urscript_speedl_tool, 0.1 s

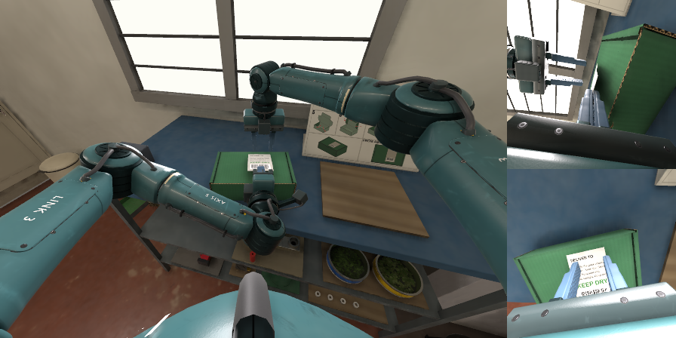R 30 307 476, 1 100 9, 100 -1 0, 40. L 21 327 378, 0 13 99, -1 99 -13, 0. Base. Head 0 40. Camera 1245, 0 64 76, 100 0 0

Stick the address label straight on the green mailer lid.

speedl(in_tool([-0.002, -0.012, 0.076, 0.00, -0.05, 0.02]), a=5) # right
rq_move(162) # right
speedl(in_tool([0.000, 0.000, 0.000, 0.00, 0.00, 0.00]), a=5) # left
rq_move(255) # left
set_base([0.000, 0.000, 0.00])
set_head([0.00, 0.00])
